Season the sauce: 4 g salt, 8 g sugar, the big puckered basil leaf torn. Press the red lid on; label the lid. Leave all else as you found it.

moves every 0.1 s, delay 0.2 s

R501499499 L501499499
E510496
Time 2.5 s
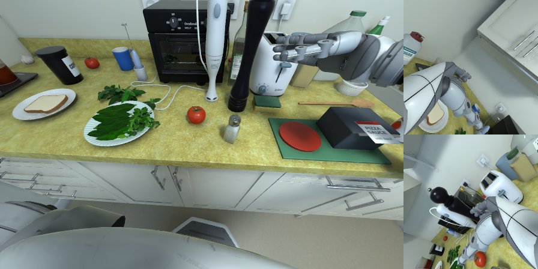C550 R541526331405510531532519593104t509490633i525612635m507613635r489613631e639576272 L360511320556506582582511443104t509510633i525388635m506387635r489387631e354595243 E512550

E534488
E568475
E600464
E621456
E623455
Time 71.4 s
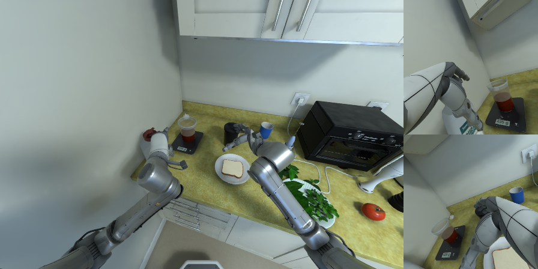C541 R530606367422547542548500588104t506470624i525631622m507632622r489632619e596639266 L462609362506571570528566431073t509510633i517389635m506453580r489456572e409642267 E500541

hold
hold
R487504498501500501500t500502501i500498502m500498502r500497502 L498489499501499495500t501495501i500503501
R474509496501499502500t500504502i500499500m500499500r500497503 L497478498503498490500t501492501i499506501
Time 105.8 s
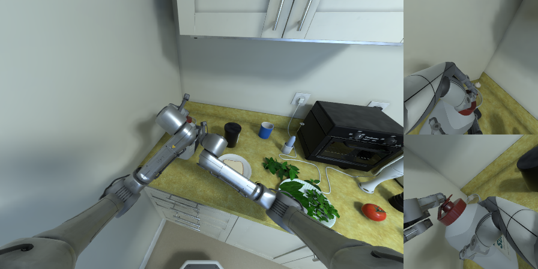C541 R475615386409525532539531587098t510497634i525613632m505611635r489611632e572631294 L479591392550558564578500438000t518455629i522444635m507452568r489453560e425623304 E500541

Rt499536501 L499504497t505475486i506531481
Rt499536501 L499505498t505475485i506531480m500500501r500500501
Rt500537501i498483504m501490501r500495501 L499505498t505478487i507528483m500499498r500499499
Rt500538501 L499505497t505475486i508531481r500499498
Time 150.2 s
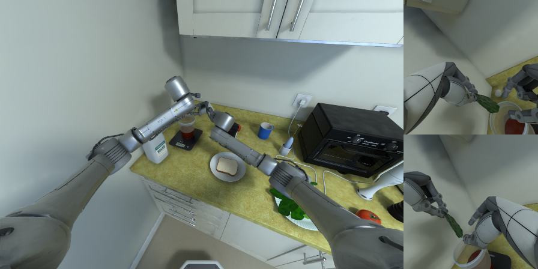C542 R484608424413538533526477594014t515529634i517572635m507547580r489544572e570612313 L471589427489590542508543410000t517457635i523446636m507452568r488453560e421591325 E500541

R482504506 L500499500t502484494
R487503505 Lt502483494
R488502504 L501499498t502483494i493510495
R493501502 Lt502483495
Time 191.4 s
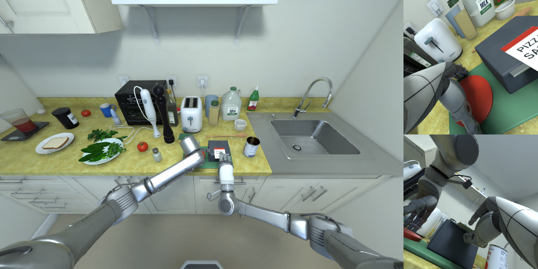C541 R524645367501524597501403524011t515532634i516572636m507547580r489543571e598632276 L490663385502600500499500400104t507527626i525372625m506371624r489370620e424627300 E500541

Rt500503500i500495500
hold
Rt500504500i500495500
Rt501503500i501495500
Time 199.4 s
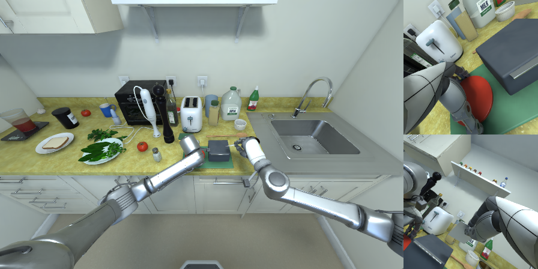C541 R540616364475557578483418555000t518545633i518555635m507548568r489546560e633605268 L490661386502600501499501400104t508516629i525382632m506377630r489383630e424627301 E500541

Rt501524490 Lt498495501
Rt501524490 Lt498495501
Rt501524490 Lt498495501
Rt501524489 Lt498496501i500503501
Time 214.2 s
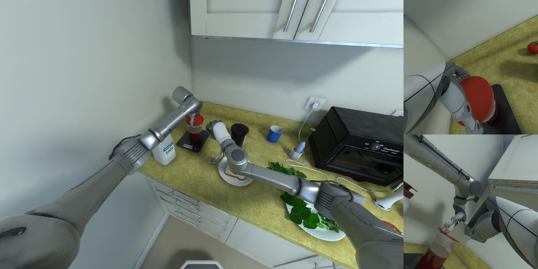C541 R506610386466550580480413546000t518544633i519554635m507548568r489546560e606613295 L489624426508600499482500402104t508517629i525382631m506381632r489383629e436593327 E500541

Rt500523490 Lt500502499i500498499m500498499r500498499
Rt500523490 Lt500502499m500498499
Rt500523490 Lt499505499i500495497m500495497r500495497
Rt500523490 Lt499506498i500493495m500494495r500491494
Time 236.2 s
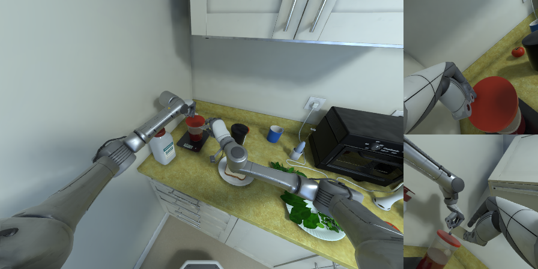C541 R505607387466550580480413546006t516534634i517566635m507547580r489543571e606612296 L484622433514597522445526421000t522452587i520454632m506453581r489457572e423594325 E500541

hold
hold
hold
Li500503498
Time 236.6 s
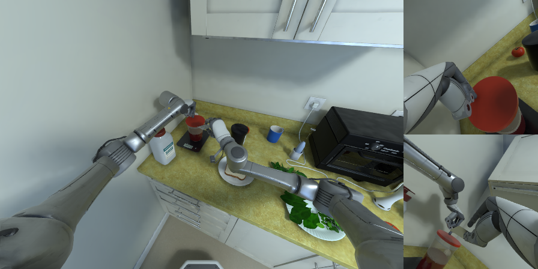C541 R505607387466550580480413546006t516534634i517566635m507547580r489543571e606612296 L484622433514597522445526421000t522453587i520455632m506453581r489457572e423594325 E500541

Rt500499500
Li500502499
hold
hold
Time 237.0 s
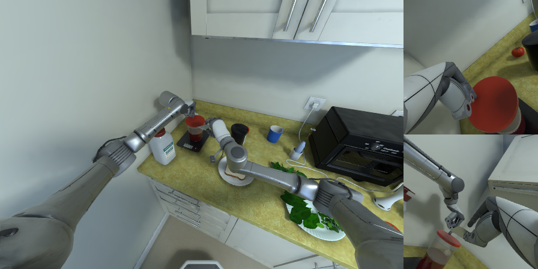C541 R505607387466550580480413546007t516533634i517566635m507547580r489543571e606612296 L484622433514597522445526421000t522452587i520456631m506453581r489457572e423594325 E500541

Li500501499
Rt500501500
hold
hold
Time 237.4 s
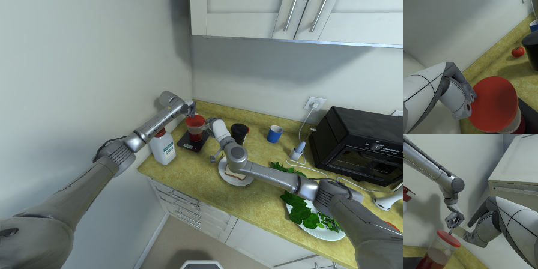C541 R505607387466550580480413546007t516533634i517566635m507547580r489543571e606612297 L484622433514597522445526421000t522452587i520455631m506453581r489457572e423594325 E500541

hold
Li500502499
Li500503499
hold
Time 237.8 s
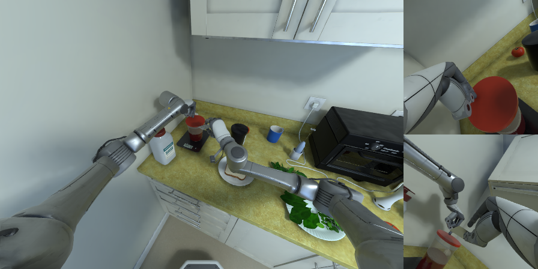C541 R505607387466550580480413546006t516534634i517566635m507547580r489543571e606612297 L484622433514597522445526421000t522452587i520455631m506453581r489457572e423594325 E500541

hold
Li500503498
hold
Li500503499
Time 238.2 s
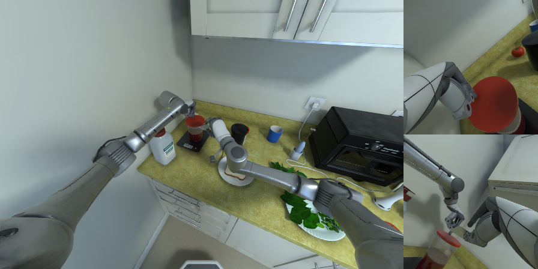C541 R505607387466550580480413546006t516534634i517566635m507547580r489543571e606612297 L484622433514597522445526421000t522452587i520456631m506453581r489457572e423594325 E500541

hold
hold
Li501503498
hold
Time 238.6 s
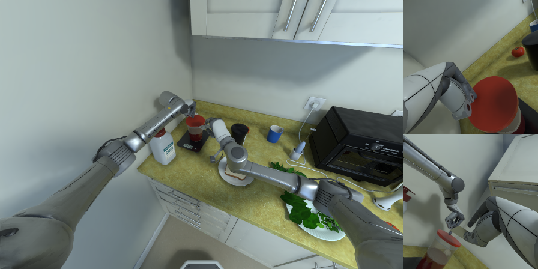C541 R505607387466550580480413546006t516534634i517566635m507547580r489543571e606612297 L484622433514597522445526421000t522453587i520456631m506453581r489457572e423594325 E500541

R499499501 Li500502499
R496499507499500500500 L500497498i499500500
R492500514498500499500 L499493498
R489500521498500499500 L498488499500502500500i499498501
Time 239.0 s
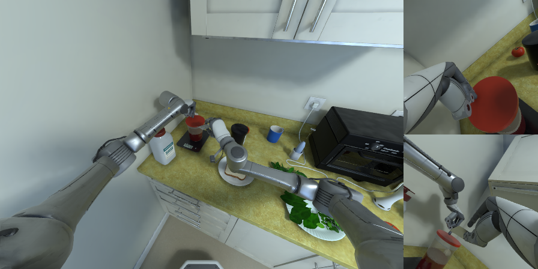C541 R505607388466550579480414546006t516534634i517566635m507547580r489543571e605612297 L484622432514597521445526421000t522453587i520457631m506453581r489457572e423594325 E500541

R487501525498500499500t500500501e483492519 L497487498500504500500i499494503
R486501528497500499500 L494487496500505500500i499493503
R486500528497500498500 L492489496500505500500i499494502
R485500528496500498500 L494493497
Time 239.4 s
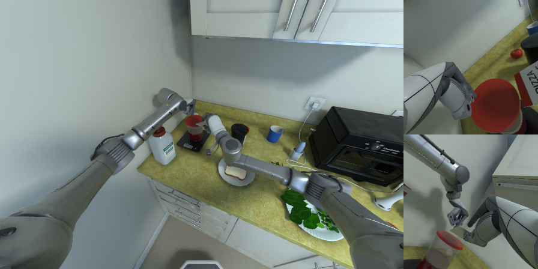C541 R500608398466553578479416549007t516533635i517566635m507547580r489543571e599610304 L483617432515597521441526423000t522453587i519451634m506453581r489457572e421591326 E500541

R486501528497500498500 L497496498
R486502528497500499500t500500499e476490518 Li500501500
R487503527497500499500
R489503524497500499500 Li500501500
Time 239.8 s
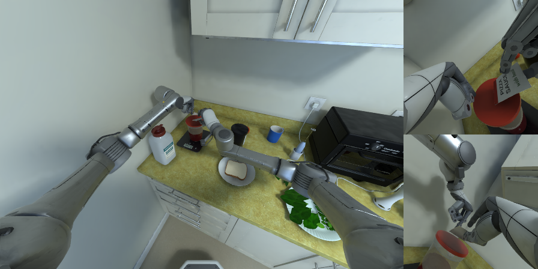C541 R494609410467558575477418553006t516534635i517566635m507547580r489543571e590606311 L482616432516597520440526425000t522452587i519448634m506453581r489457572e419590326 E500541

R491504519498500499500 Li500499500
R493503515498500499500 Li500499500
R494503511
R497505505 L501500497
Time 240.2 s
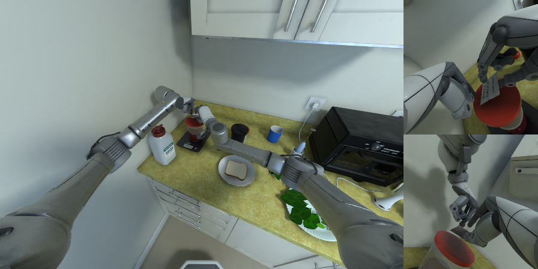C542 R491611419468561573476421556006t516534634i517566635m507547580r489543571e583604316 L482616431516597520440526425000t522453587i519450634m506453581r489457572e419590326 E500541

R499507500 L503501497i500498501
R501508497 L505503496
R501507496e498503499 L506503495
R502506496e499502499 L506504494
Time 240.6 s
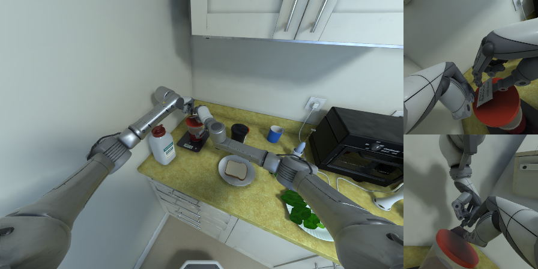C541 R490614421468562572475421556006t516534634i517566635m507547580r489543571e580606315 L483617431516597520440526425000t522453587i519450634m506453581r489457572e420591325 E500541

R502505497e498503499 L505505494
R501505497e497504498 L504506495
R500502497e496503499 L503507496
R500500498 L502506497
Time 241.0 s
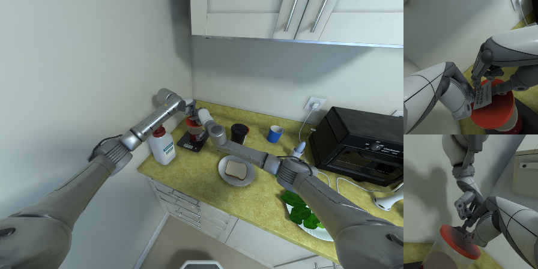C541 R490617420468561572476421556006t516534634i517566635m507547580r489543571e581607315 L485619429516597520440525424000t522453587i519449634m506453581r489457572e420593325 E500541

L501506497
L501505498
Rt500499500 L500505498
L500506498i499499500
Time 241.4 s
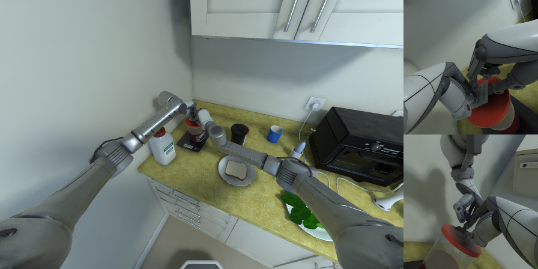C541 R490618420468561572475421556006t516534634i517566635m507547580r489543571e580607314 L485622429516597520440526425000t522453587i519449634m506453581r489457572e421595324 E500541

L500507498
hold
Rt500501500 Li499497501
hold
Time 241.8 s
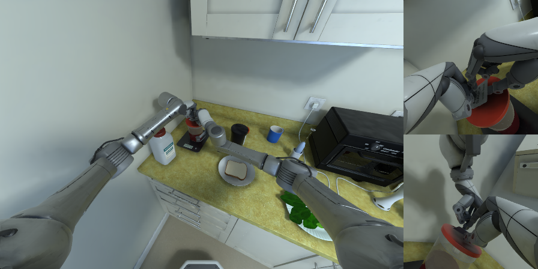C541 R490618420468561572475421556008t516533634i517566635m507547580r489543571e580607315 L485622429516596521440526425000t522453587i519450634m506453581r489457572e421595324 E500541

hold
hold
Li499497501
hold
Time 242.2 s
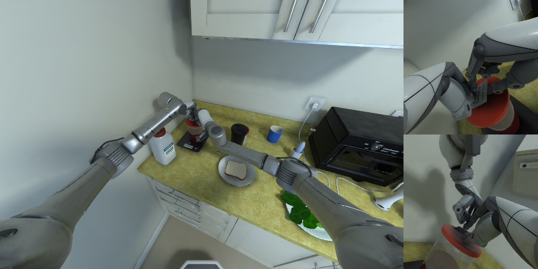C541 R490617421468561572475421556007t516533634i517566635m507547580r489543571e580607315 L485622429516596521440526425000t522453587i519449634m506453581r489457572e421595324 E500541

hold
Rt500501500
R501499497
R502500495 Li499497501
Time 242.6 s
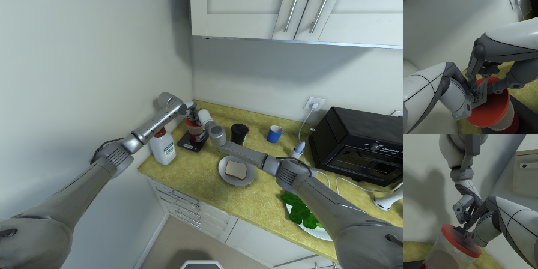C541 R490617421468561572475421556007t516533634i517566635m507547580r489543571e580607315 L485622429516596521440526425000t522452587i519449634m506453581r489457572e421595324 E500541

R502500494
R503499493
R503498492
R504498491 Li499495501
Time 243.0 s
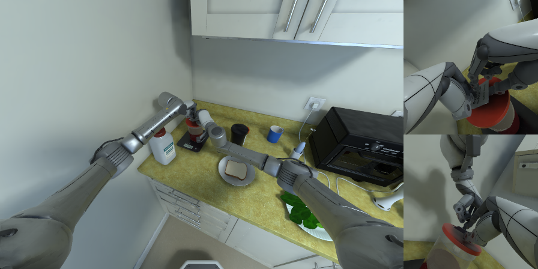C541 R491618419468561572476421556006t516534635i517566635m507547580r489543571e581608314 L486622429516596521440526425000t522452587i519449634m506453581r489457572e421595324 E500541

R504499494t500501500
R503500495
R502500495 Li499494502
R502499494 Li499495501
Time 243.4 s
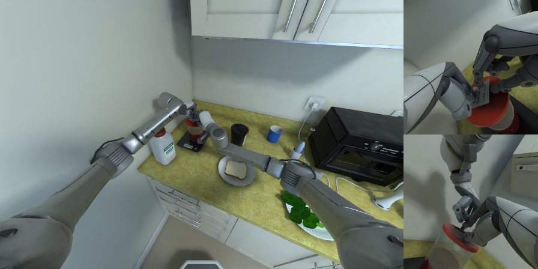C541 R492618416468561572476421556005t516535634i517566635m507547580r489543571e584608313 L485622430516596521440526425000t522453587i519450634m506453581r489457572e421595325 E500541

R502498494 Li499494502
R503499494 Li499496501
R502499496 Li499498501
hold
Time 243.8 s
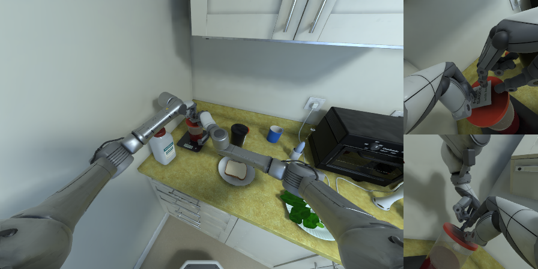C541 R493617414468561572475421556005t516535634i517566635m507547580r489543571e586609312 L485622430516596521440526425000t522453587i518448635m506453581r489457572e421595325 E500541

hold
Li499496501
Li499496501
hold
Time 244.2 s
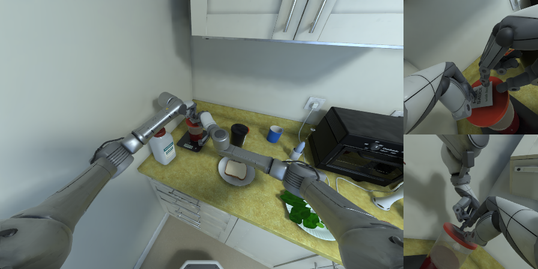C541 R493617414468561572475421556005t516535634i517566635m507547580r489543571e586609312 L485622430516596521440526425000t522452587i519448635m506453581r489457572e421595325 E500541

Li499498501
Li499497501
Li499498501
Li499497501
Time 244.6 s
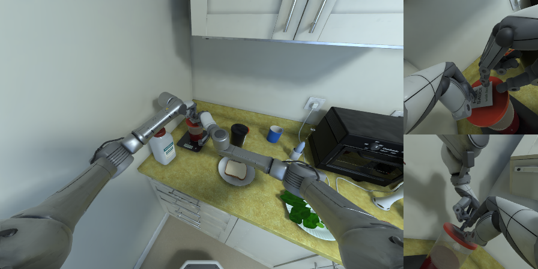C541 R493617414468561572475421556005t516535634i517566635m507547580r489543571e586609312 L485622430516596521440526425000t522452587i518448635m506453581r489457572e421595325 E500541

hold
hold
hold
hold
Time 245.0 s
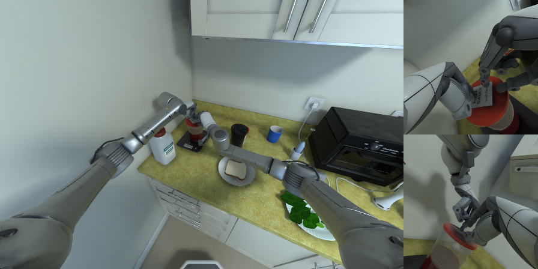C541 R493617414468561572475421556005t516535634i517566635m507547580r489543571e586609312 L485622430516596521440526425000t522452587i518448635m506453581r489457572e421595325 E500541

hold
hold
Li499498501
hold
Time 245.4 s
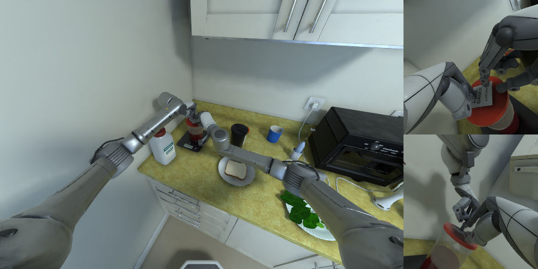C541 R493617414468561572475421556005t516535634i517566635m507547580r489543571e586609312 L485622430516596521440526425000t522452587i518447635m506453581r489457572e421595325 E500541

Li500499500
Li499498501
Li499497501
L499507499i499496501
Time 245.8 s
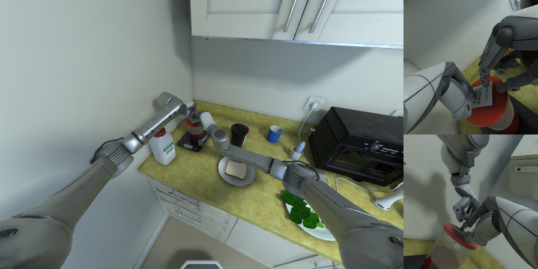C541 R493617414468561572475421556005t516535634i517566635m507547580r489543571e586609312 L485622430516596521440527425000t522452587i518447635m506453581r489457572e421595325 E500541

Li500498500
Li500501500
Li499496501
hold
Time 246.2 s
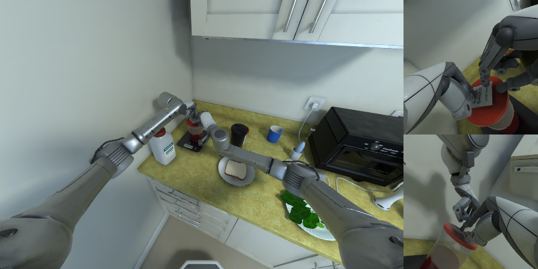C541 R493617414468561572475421556005t516535634i517566635m507547580r489543571e586609312 L485622430516596521440527425000t522452587i518447635m506453581r489457572e421595325 E500541

Li499498501
Li499496501
Li500502499
Li500498500
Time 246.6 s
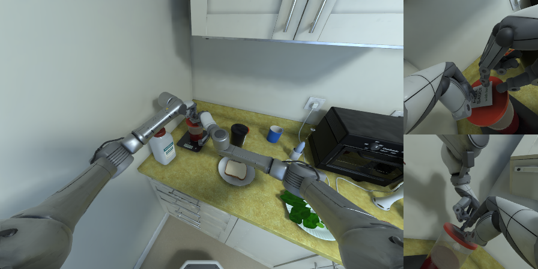C541 R493617414468561572475421556005t516535634i517566635m507547580r489543571e586609312 L485622430516596521440527425000t522452587i518447635m506453581r489457572e421595325 E500541

Li500502499
Li500503499
Li501505499
Li501506498
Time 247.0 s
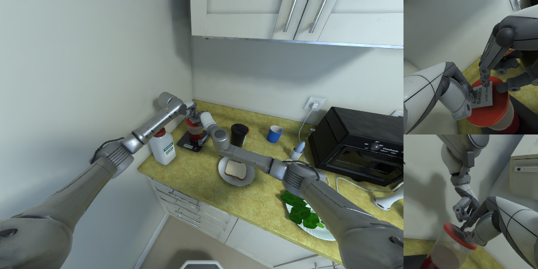C541 R493617414468561572475421556005t516535634i517566635m507547580r489543571e586609312 L485622430516596521440527425000t522452587i518447634m506453581r489457572e421595324 E500541

Li500502499
Li501505498
Li501504498
Li502509497
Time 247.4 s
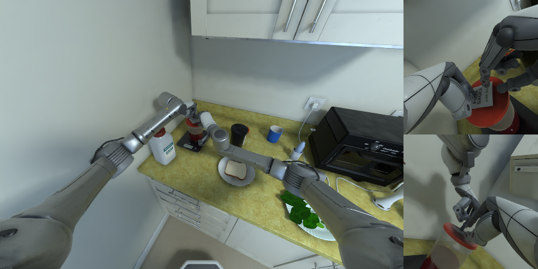C541 R493617414468561572476421556005t516535634i517566635m507547580r489543571e586609312 L485622430516596521440527425000t522452587i519448634m506453581r489457572e421595324 E500541

Li501506498
Li501507497
Ri500501500 Li501511495
R502498494t499496500i499504500 L499504498
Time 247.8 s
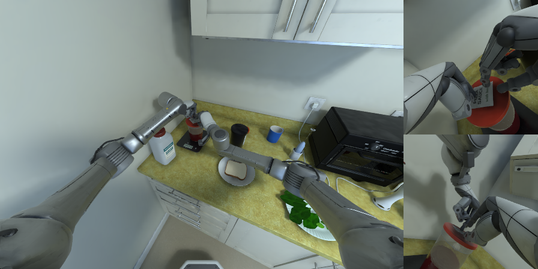C541 R493617414468561572475421556005t516535634i517566635m507547580r489543571e586609312 L485622430516596521440527425000t522452587i519449634m506453581r489457572e421595324 E500541

R506496485t499493500i499508500 L498500498i502509496
R509493476t498490500i499510500e519496495 L498496498i502510496
R512489470500500499500t499491500i500510500 L498492498i502508496
R514486467i500506500 L499491502i500500501
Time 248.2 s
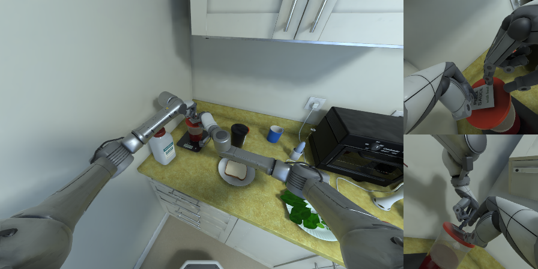C542 R495616408468561572475421556015t515529634i516573635m507547580r489543571e591608309 L485621429516597520440526425000t522452587i521457631m506453581r489457572e421594324 E500541

R515485466499500500500 L498494507i499495503
R515485466499500500500 L498500508i498492504
R514485467499500499500e523490492 L498505504i499495502
R513486467499500499500e523489492 L499507500
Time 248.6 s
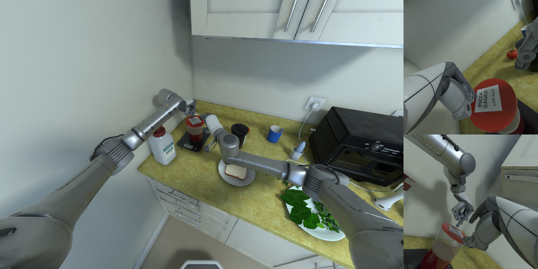C541 R501610395469562572475422557023t514523634i516578635m507547580r489543571e602606305 L484620432516597520439525425000t522453587i519452633m506453581r489457572e422592326 E500541

R513486467e521489492 L499507499i500497501
R512487470499500500500e518492491 L499505498
R510488475 Li499497501
R506493484499500499500 L499500499i499499500
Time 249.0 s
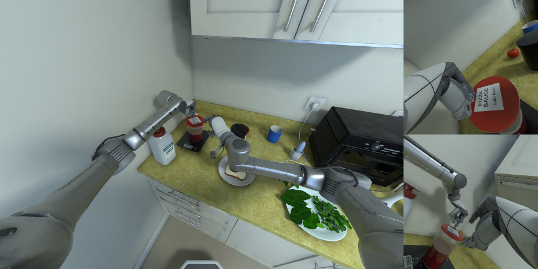C541 R507605382469563571475423558024t514523634i516578635m507547580r489543571e611602302 L484622433516597520440526425000t522453587i519450634m506453581r489457572e422592326 E500541

R503497493 L500495499
L503492493i500499500
L507492481i500499500
L507497479i500501500
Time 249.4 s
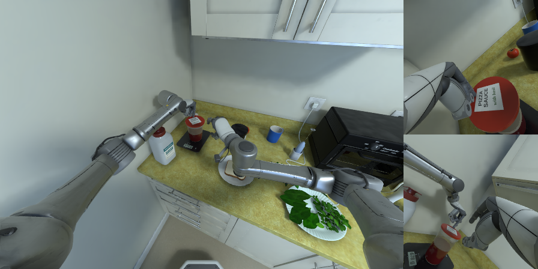C541 R509604378470564570474423559024t514523634i516578635m507547580r489543571e613601300 L485620432516597520440525425000t522452587i519449634m506453581r489457572e422592325 E500541

L503503487i500502499
L501507496i500502500
L500509500i500499500
L500506500
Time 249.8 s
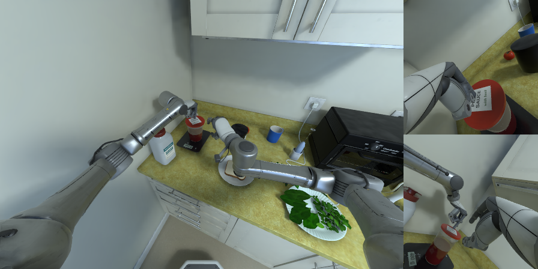C541 R509603378470564570474423559024t514523634i516578635m507547580r489543571e613601300 L487621427516597520440526425000t522452587i519450634m506453581r489457572e420596324 E500541

Li500501500
L499500498i500499501
L499495499i500501500
L501492496i500497501
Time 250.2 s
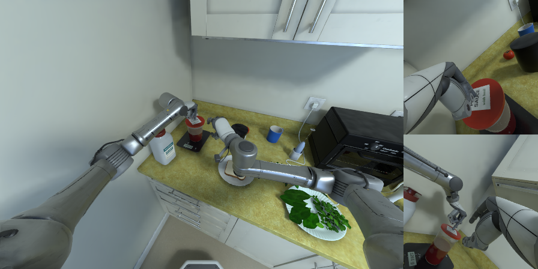C541 R509603378470564570474423559024t514523634i516578635m507547580r489543571e613601300 L487622427516597520440526425000t522452587i519450634m506453581r489457572e420596324 E500541

L503492490
L503497489i500498501
L502502493
L501506497
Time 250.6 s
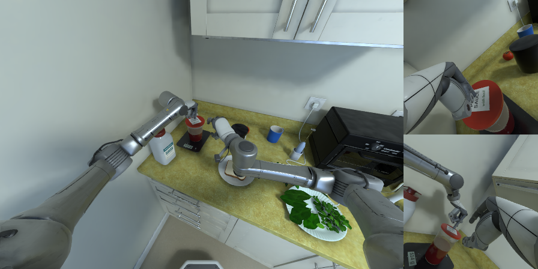C541 R509603378470564570474423559024t514523634i516578635m507547580r489543571e613601300 L488620424516597520440526424000t522452587i519449634m506453581r489457572e419597322 E500541

L500508499
L500506499
hold
L499500499i499500500
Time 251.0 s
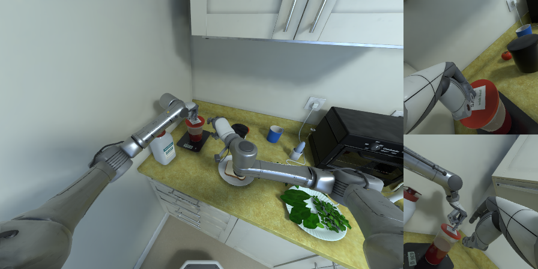C541 R509603378470564570474423559024t514523634i516578635m507547580r489543571e613601300 L488622424516597520440526425000t522452587i519448634m506453581r489457572e419598322 E500541

L499495499
L501492496
L503492490
L503497489
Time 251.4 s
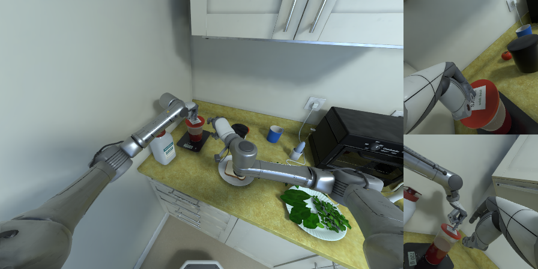C541 R509604378470564570474423559024t514523634i516578635m507547580r489543571e613601300 L488621424516597520440525424000t522452587i519448635m506453581r489457572e419598322 E500541

L501503493
L500506497
L500508499
L500506499
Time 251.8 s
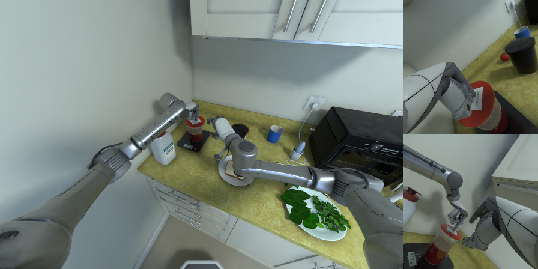C541 R509603378470564570474423559024t514523634i516578635m507547580r489543571e613601300 L489621421516597520440526425000t522452587i519448635m506453581r489457572e418600321 E500541

hold
L499500499
L499495499
L501492496e498495503
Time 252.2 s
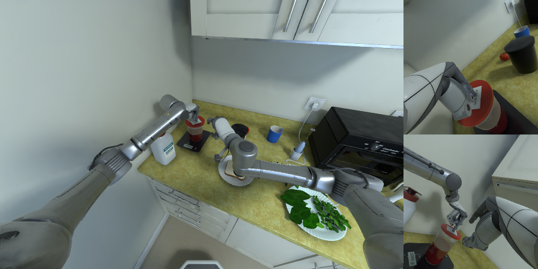C541 R509603378470564570474423559024t514523634i516578635m507547580r489543571e613601300 L489622422516597520440526425000t522452587i519448635m506453581r489457572e418600321 E500541

L503492490
L503496489
L501502493
L500507498
